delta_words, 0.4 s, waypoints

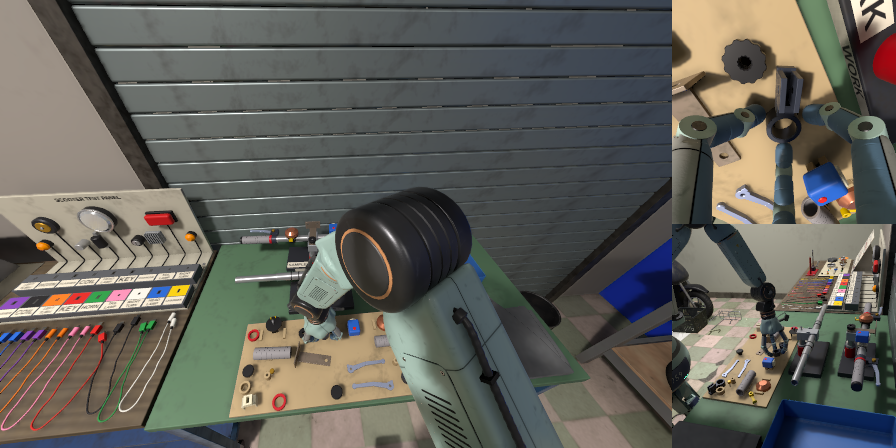R -37 709 323, 8 99 13, 81 -14 57, 40, tips 0 -28 147, 25 14 147, -24 14 147. Base. Camera 739, 0 64 77, 100 0 0

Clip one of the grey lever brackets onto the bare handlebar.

R right 0 tipaway 0 close 10t500505500i495497500m505497500 B500500500
